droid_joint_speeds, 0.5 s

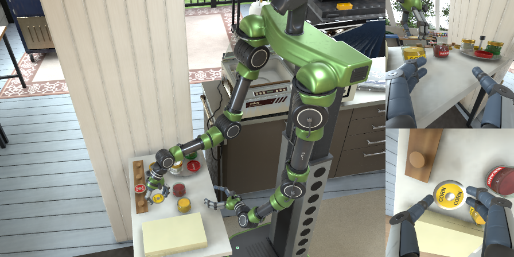R joints -7 12 75 10 -48 164, 596 -143 936, -1 -1 -100, -95 -33 1, 61, tips 0 -40 146, 12 39 147, -12 38 147. L joints -34 -4 40 121 -69 -60, 331 -91 898, 68 -73 -1, -73 -68 -1, 88, tips 0 53 146, 12 -52 147, -12 -52 147. Torso joints 831. Base. Camera 764 1059 2336, -23 -74 -63, -94 33 -5

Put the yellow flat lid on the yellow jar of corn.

[-0.30, -0.45, 0.70, -0.03, -0.24, 0.04, 0.54, 0.000, 0.000, 0.000, 0.000, 0.000, 0.000, 0.000, 0.000, 0.000, 0.00, 0.00, 0.00, 0.00, 0.00, 0.00, 0.30, 0.000, 0.000, 0.000, 0.000, 0.000, 0.000, 0.000, 0.000, 0.000, 0.000, 0.000, 0.000, 0.000]
